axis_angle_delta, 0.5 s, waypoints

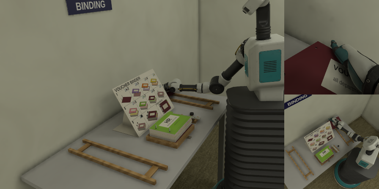R 688 -443 -7, 57 1 -82, 78 -34 53, 0, tips 54 101 77, 22 50 72, 5 51 74, -12 48 76, -29 50 77. Base. Camera 335 1292 696, 22 -91 -36, -97 -20 -9

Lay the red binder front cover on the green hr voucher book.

position: 0.0 -0.1 0.2; thumb: -0.1 0.0 0.0; index: 0.0 0.0 -0.3; middle: 0.0 0.0 -0.3; ring: 0.0 0.0 -0.2; little: 0.0 0.0 0.0
base: 0.0 0.0 0.0
